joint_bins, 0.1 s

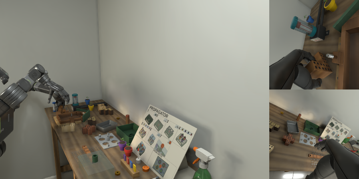R joints 135 15 -83 98 -89 97 -98, 436 21 284, 0 0 -100, 100 0 0, 96, tips 15 -12 123, 21 106 124, 4 106 125, -13 107 122, -28 104 102. L joints 28 101 -21 124 64 -108 88, 303 535 59, -35 12 -93, -34 -94 1, 43, tips 15 -17 125, 24 -76 125, 6 -76 125, -10 -40 66, -21 -39 60. Torso joints 195. Base. Camera 802 -1409 713, 8 97 -25, 100 -8 -1

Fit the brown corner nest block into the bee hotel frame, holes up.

128 128 128 128 128 128 128 255 128 128 128 128 128 128 128 128 128 128 128 128 128 128 128 114 123 144 126 124 119 123 115 128 128 128 128 128 128 128 128 128 128 128 128 128 128 128 128 128 128 128
